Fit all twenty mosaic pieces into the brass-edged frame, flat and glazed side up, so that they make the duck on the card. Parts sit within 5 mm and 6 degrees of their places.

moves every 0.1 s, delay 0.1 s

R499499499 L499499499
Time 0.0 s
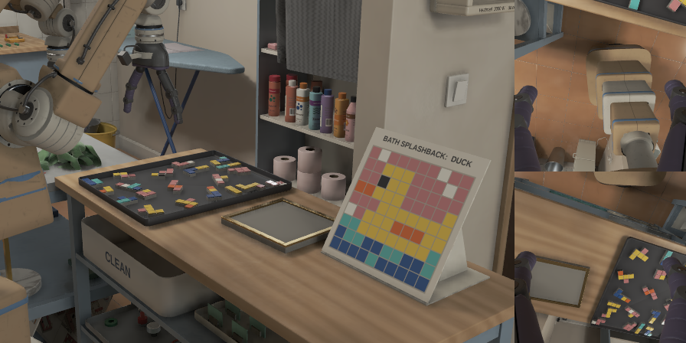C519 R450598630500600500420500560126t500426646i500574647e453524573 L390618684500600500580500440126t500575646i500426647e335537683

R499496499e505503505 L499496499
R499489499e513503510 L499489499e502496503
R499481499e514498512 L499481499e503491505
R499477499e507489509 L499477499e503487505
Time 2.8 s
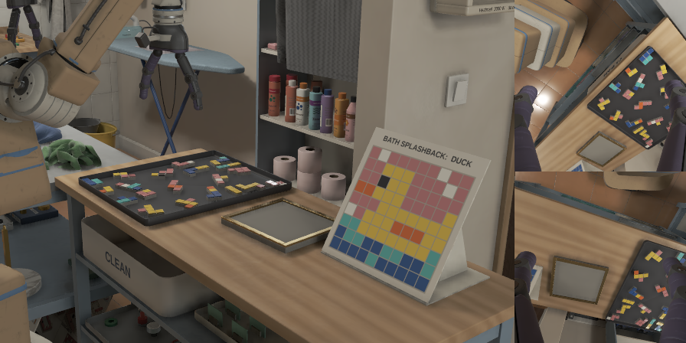C519 R461587614500600500420500560126t500426646i500574647e461514558 L367575688501600500508500600126t500575646i500426647e314508668

L469499503500461501500e477502505
L469499503500461501500e478501502
L471499504500463501500e478501500
L475499503500468500500e482502502
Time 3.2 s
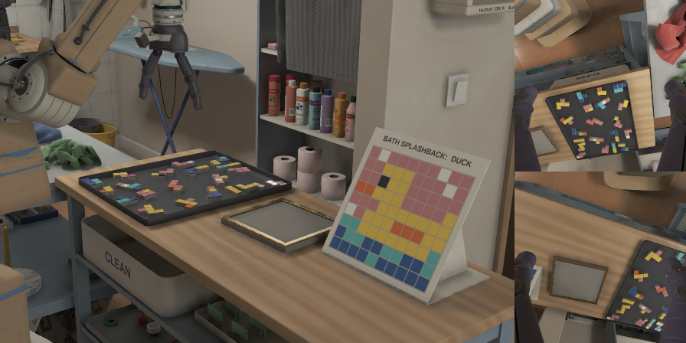C519 R461587614500600500420500560126t500426646i500574647e461514558 L354575690500600500450500587126t500575646i500426647e302508670

L481499502500475500500
L489499500500486501500
L496499499500496501500
hold
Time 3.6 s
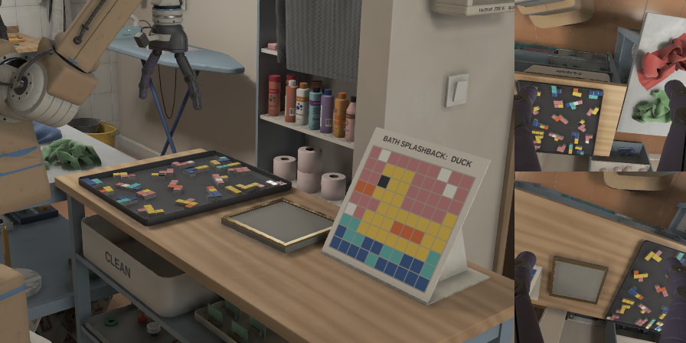C519 R461587614500600500420500560126t500426646i500574647e461514558 L347575691500600500426500568126t500575646i500426647e295509670

hold
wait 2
R499498498
R498498498 L499498498
hold
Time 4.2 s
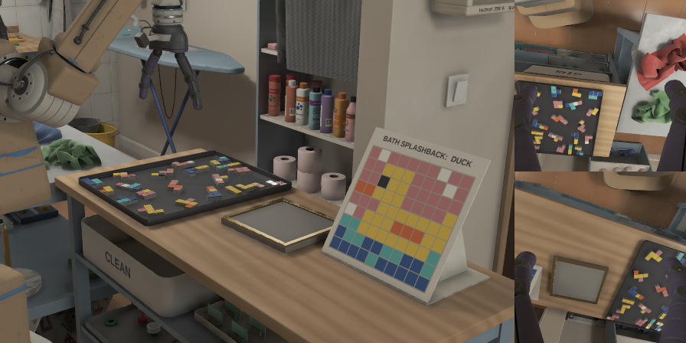C519 R461587614500600500420500560126t500426646i500574647e461514558 L347575691500600500427500568126t500575646i500426647e295509670

hold
hold
L499499499 B502500496
B508499484
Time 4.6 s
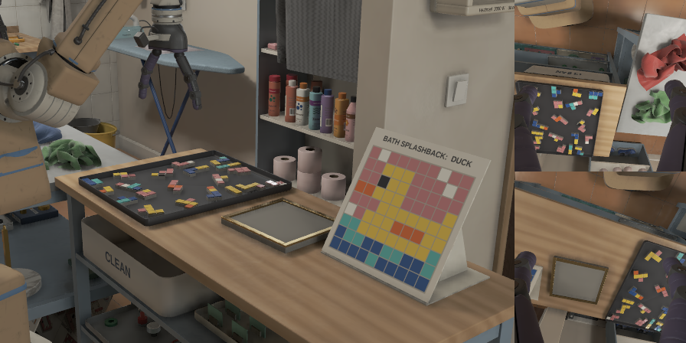C519 R461587614500600500420500560126t500426646i500574647e461514558 L347575691500600501427500568126t500575646i500426647e295509670

B517497468
B524495454
B530494442
B533493436
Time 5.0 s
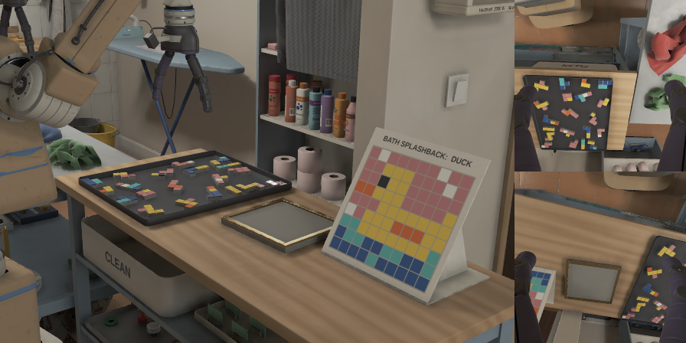C519 R469587608500600500427500569126t500426646i500574647e463514554 L365575697500600500435500576126t500575646i500426647e308509680

B534492434
R499498497 B532493439
B528494445
B521496459
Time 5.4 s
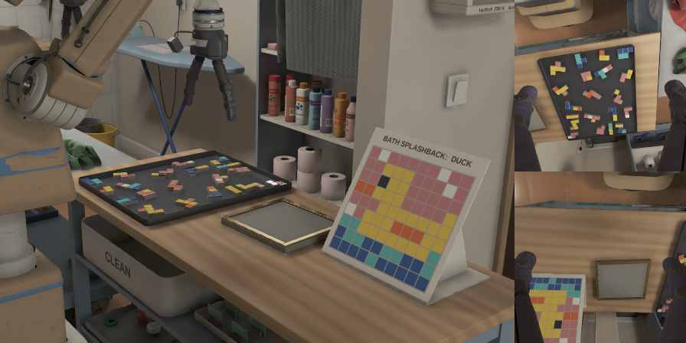C519 R483587595500600500442500581126t500426646i500574647e466514543 L398575703500600500450500587126t500575646i500426647e338509697

B513498475
hold
hold
hold
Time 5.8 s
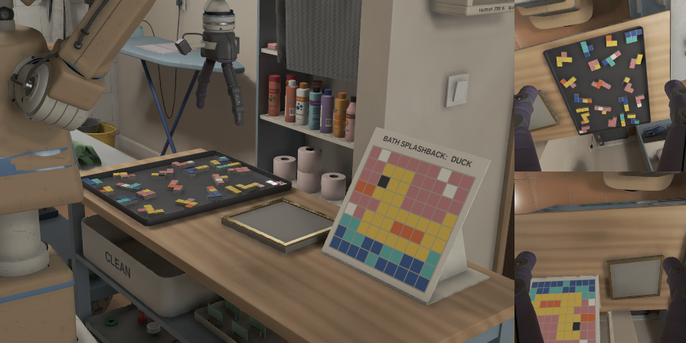C519 R487587590500600500447500585126t500426646i500574647e466514537 L408575703500600501456499590126t500575646i500426647e352509702

hold
hold
hold
hold
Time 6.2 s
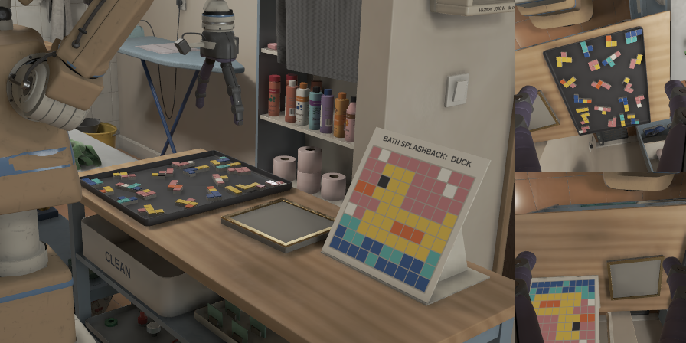C519 R487587590500600500447500585126t500426646i500574647e466514538 L408575703500600500456500590126t500575646i500426647e352509702

hold
hold
hold
hold
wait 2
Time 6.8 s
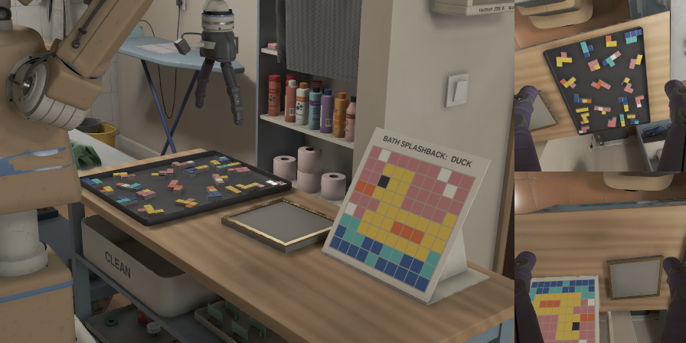C519 R486587590500600500447500585126t500426646i500574647e466514538 L408575703500600500456500590126t500575646i500426647e352509702

hold
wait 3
L502516504500506500500t500492500i500508500
L506534509500513500500t500488500i500512500
L508545512500516500500t500489500i500511500
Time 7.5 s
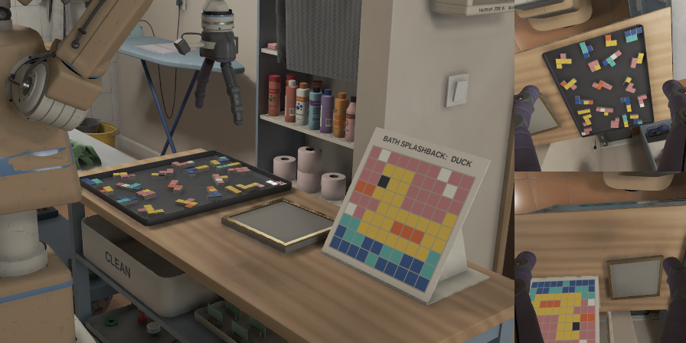C519 R486587590500600500447500585126t500426646i500574647e466514538 L409580704500600500462499593122t500570646i500431647e353510704

L509549513500518499500t500491500i500511500
L509551513500519499500t500494500i500511500
L509552514500519499500t500495500i500511500
L509551514501519499500t500495500i500511500e519529522
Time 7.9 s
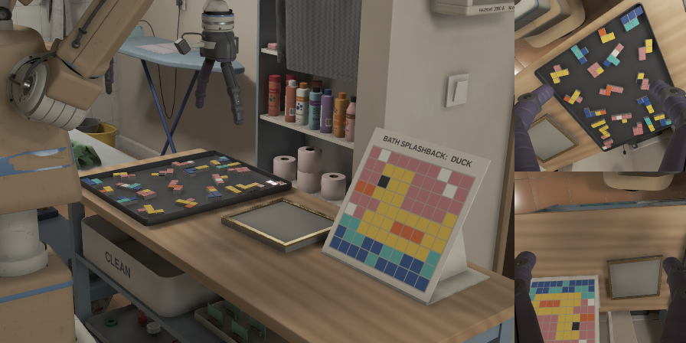C519 R486587590500600500447500585126t500426646i500574647e466514538 L413603710499600500488500599096t500558646i500445647e359520715

L509552514501519499500t500493499i500511497e520535523
L509552514500519499500t500492499i500511493e520538521
L509552513500519499500t500492500i500512487e519539518
L509553513501520499500t500492498i500511487e519541516
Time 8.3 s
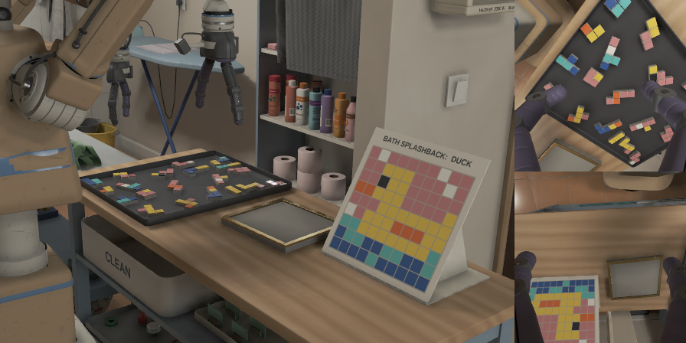C519 R486587590500600500447500585126t500426646i500574647e466514538 L418626717499600499518501598073t500550646i500460642e367534725

L508552512501519499500t500492495i500504493e517542513
L506552510501519499500t500492492i500503496e515540509
L504552507501518499500t500491489i500501498e513538506
R499499499 L502544503501511499500t500496494e509536505
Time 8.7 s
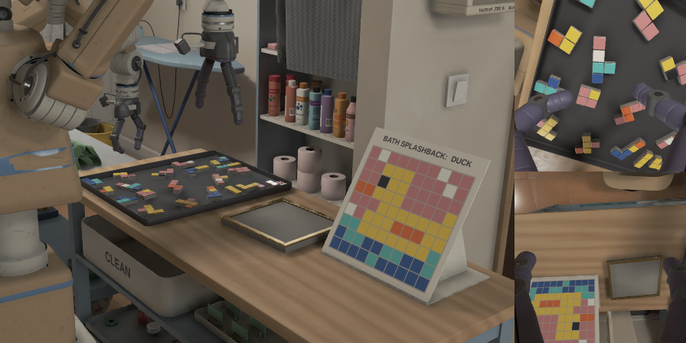C519 R486587590500600500447500585126t500426646i500574647e466514538 L421650722499600500545501589054t500539639i500468632e375552730

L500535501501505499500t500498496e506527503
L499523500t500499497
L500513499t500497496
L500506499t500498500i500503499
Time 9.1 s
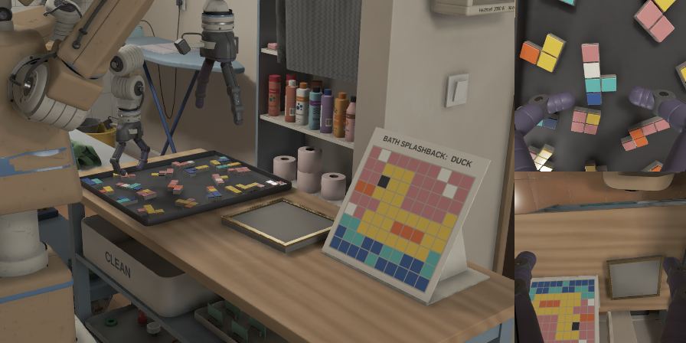C519 R486587590500600500447500585126t500426646i500574647e466514538 L422664722499600500552500586049t500535633i500469631e378563731

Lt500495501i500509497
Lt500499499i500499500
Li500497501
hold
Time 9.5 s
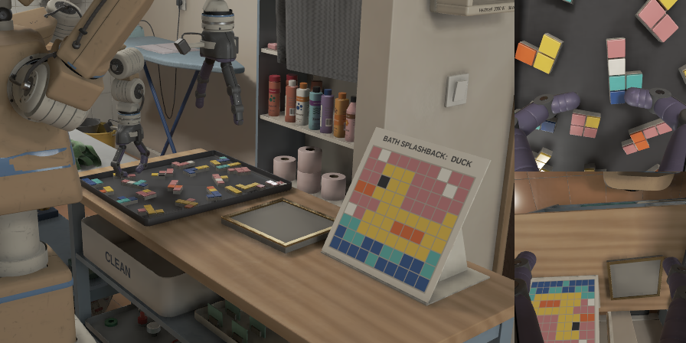C519 R486587590500600500447500585126t500426646i500574647e466514538 L422666722500600500552500586042t500531632i500472630e378565731

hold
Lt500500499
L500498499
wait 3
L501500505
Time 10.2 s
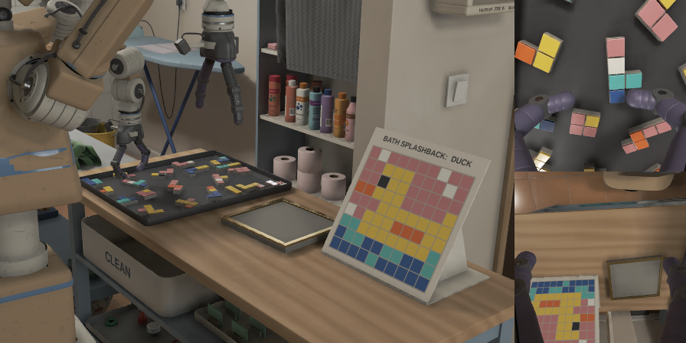C519 R486587590500600500447500585126t500426646i500574647e466514538 L422665722500600500552500586046t500532630i500469631e379564731

L504503511500499499500
L505507514500497499500
L505510514500497500500
L504509509500498500500
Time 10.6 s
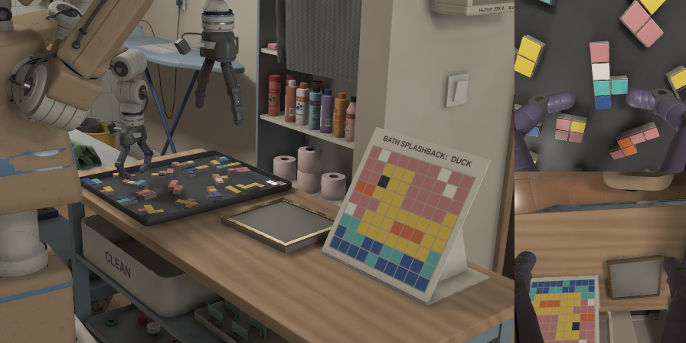C519 R486587590500600500447500585126t500426646i500574647e466514538 L424668727500600500549500587046t500532630i500469631e379566731

L501507503
L500504500
hold
hold
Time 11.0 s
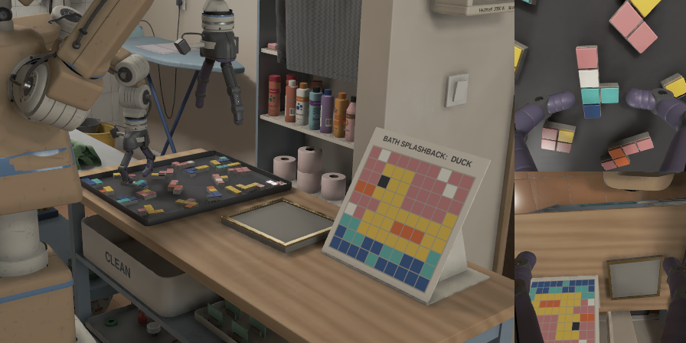C519 R486587590500600500447500585126t500426646i500574647e466514538 L425671729500600500548500587046t500532630i500469631e381569730

L499498499
L499496499
L499485499
L499472499
L499460499
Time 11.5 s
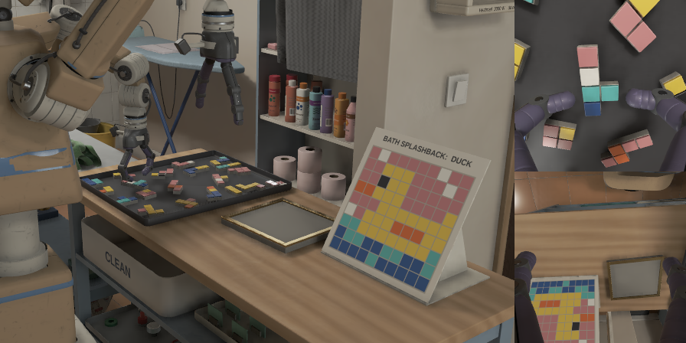C519 R486587590500600500447500585126t500426646i500574647e466514538 L425669729500600500548500587046t500532630i500469631e380567731

L499453499
L499457499
L499466499
L499476499
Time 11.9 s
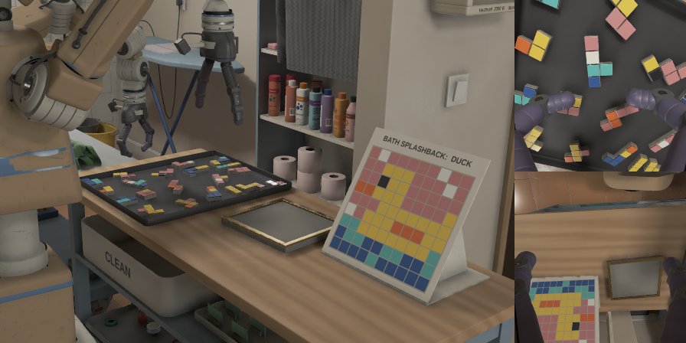C519 R486587590500600500447500585126t500426646i500574647e466514538 L425651729501600500548499587046t500532630i500469631e376557731

L499484499
L499491499
hold
hold
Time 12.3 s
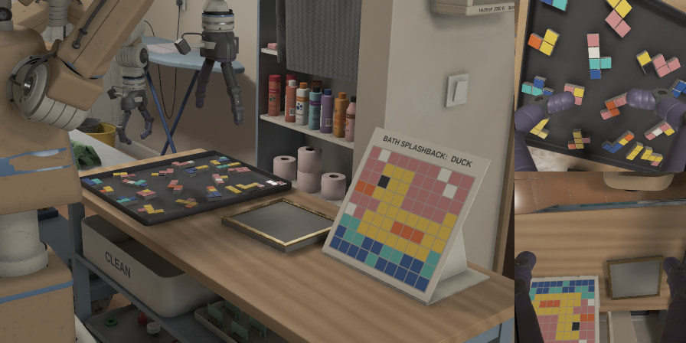C519 R486587590500600500447500585126t500426646i500574647e466514538 L425644729500600500548500588046t500532630i500469631e375553731

hold
L499507499e505503499
L499516499e506505499
L500523500e507512500
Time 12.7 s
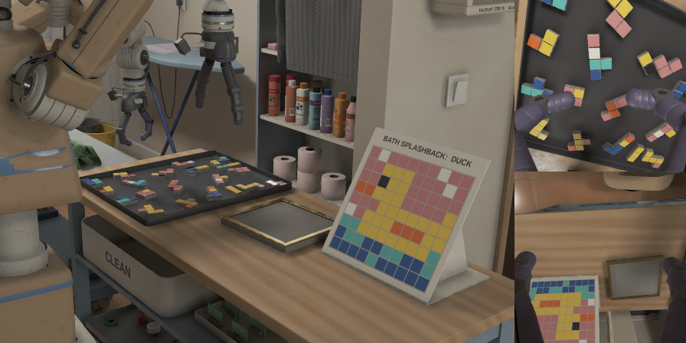C519 R486587590500600500447500585126t500426646i500574647e466514538 L425646729500600500548500587046t500532630i500469631e375554731

L500527500
L500529499
L499529499
L499529499
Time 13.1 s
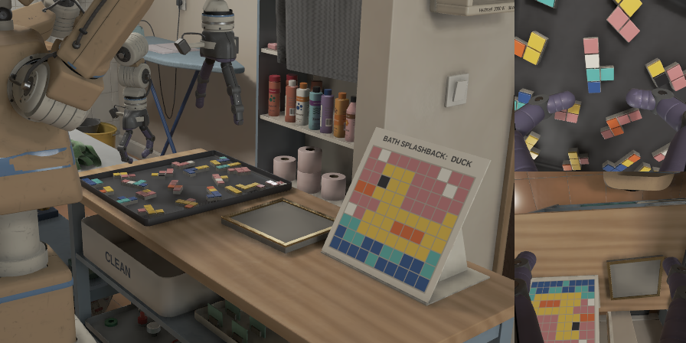C519 R486587590500600500447500585126t500426646i500574647e466514538 L425659729500600500548500587046t500532630i500469631e378560731

L499528499
L500522499
L500513499
L499505499
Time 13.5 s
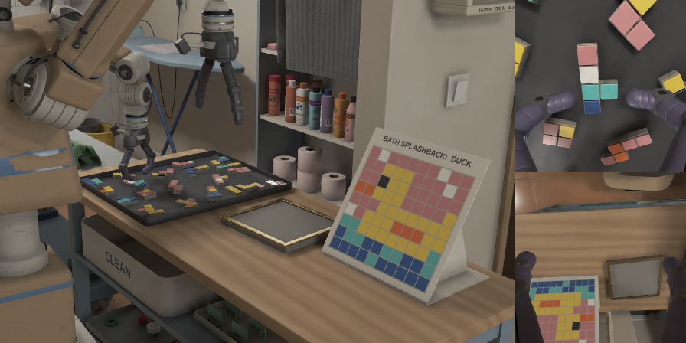C519 R486587590500600500447500585126t500426646i500574647e466514538 L426670729500600500548500587046t500532630i500469631e381568730

hold
hold
hold
L499504499
L499509499
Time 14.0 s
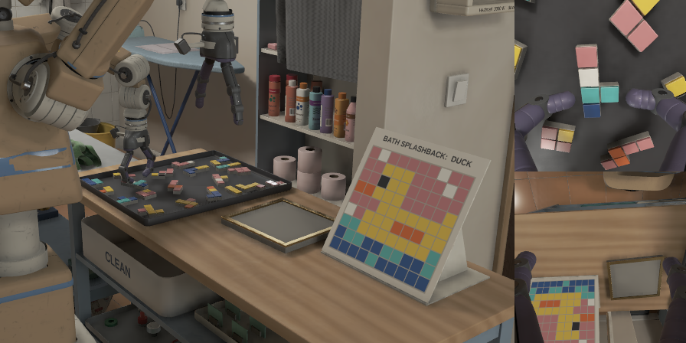C519 R486587590500600500447500585126t500426646i500574647e466514538 L426671729500600500548500587046t500532630i500469631e381569730

L500510499
L499509499
hold
L499501500
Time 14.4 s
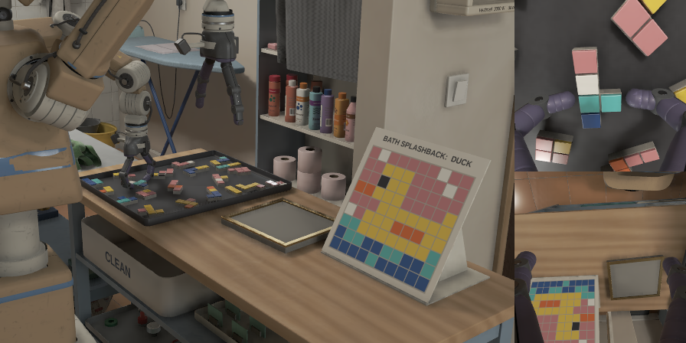C519 R486587590500600500447500585126t500426646i500574647e466514538 L426676729500600500548500587046t500532630i500469630e382572730

hold
Lt500500501
L499500499
L499495499
L499491499i500500502
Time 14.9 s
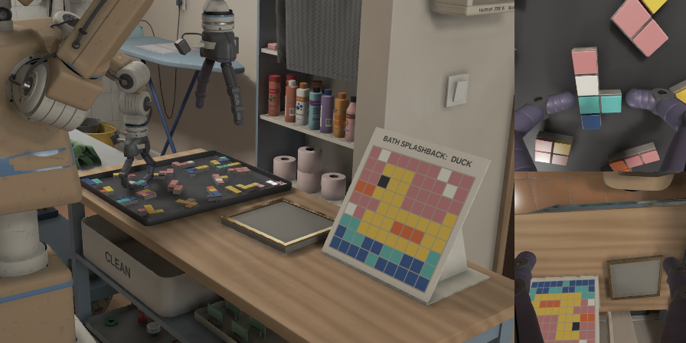C519 R487587590500600500447500585126t500426646i500574647e466514538 L426676729500600500548500587046t500532630i500469630e382572730

L499492500i500500501
hold
L499498499i500500499
hold
Lt500496499i500504499
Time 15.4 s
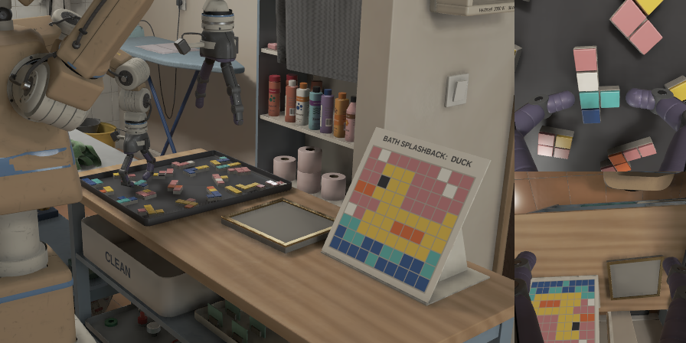C519 R486587590500600500447500585126t500426646i500574647e466514538 L426674729500600500548500588047t500532631i500469631e381571730

Li500505500
Lt500497500i500505500
Lt500494500i500505500
Li500505500
Li500505500
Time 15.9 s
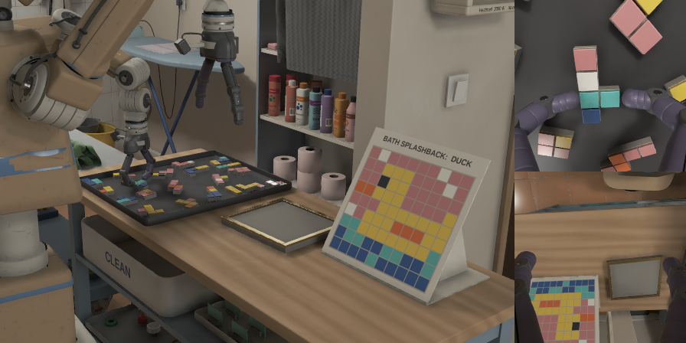C519 R486587590500600500447500585126t500426646i500574647e466514538 L426673729500600500548500587037t500527630i500474630e381571730

Lt500502500i500501500
Lt500500499i500504498
Lt500499499i500505498
Lt500498499
L499498499t500496499i500506498
L499494499i500507498
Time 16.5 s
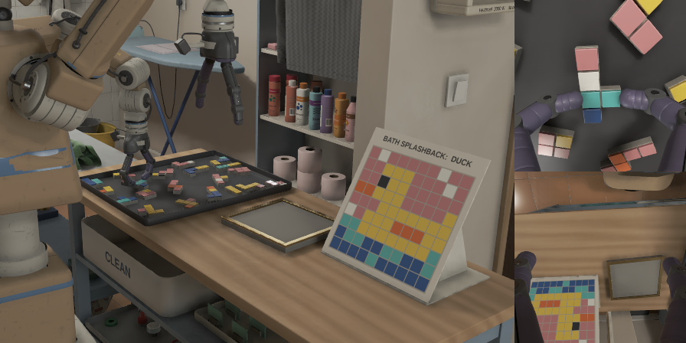C519 R486587590500600500447500585126t500426646i500574647e466514538 L426673729500600500548500587033t500526630i500476630e381571730

L499488499500501500500t500495498i500508497
L500479499500508500500t500494498i500509497
L501471499500517500500
L506465497500525500500
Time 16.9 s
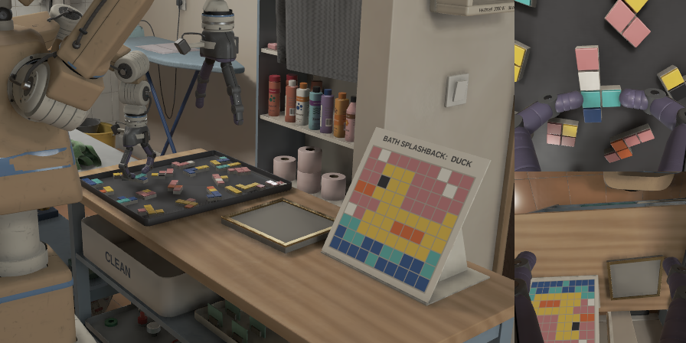C519 R486587590500600500447500585126t500426646i500574647e466514538 L426667729500600500556500583032t500526630i500477631e380568731

L512462495500530500500
L522464493500533500500
L528470491500533501500
L530478490500530501500
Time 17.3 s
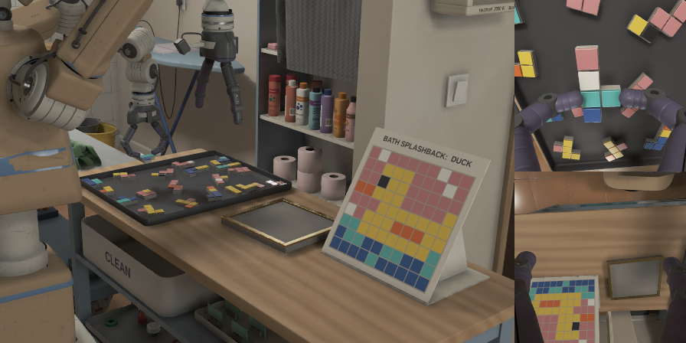C519 R486587590500600500447500585126t500426646i500574647e466514538 L433652727501600500587500550032t500525630i500476631e383557728

L527484491500525500500e525497482
L515491495500514499500e514501490
Le506502496
hold
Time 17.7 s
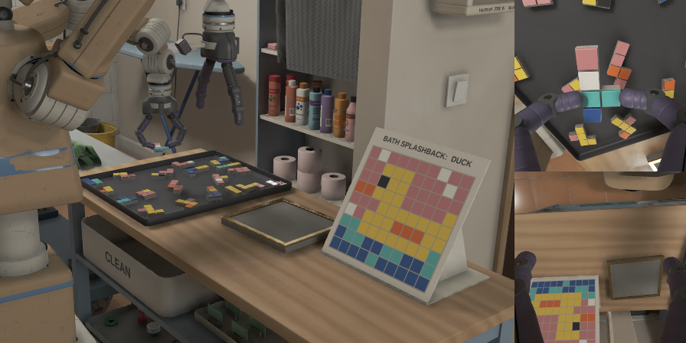C519 R487587590500600500447500585126t500426646i500574647e466514538 L443647724500600500598500522032t500525630i500476631e392554721

hold
L499499499501500500500
hold
B500499496
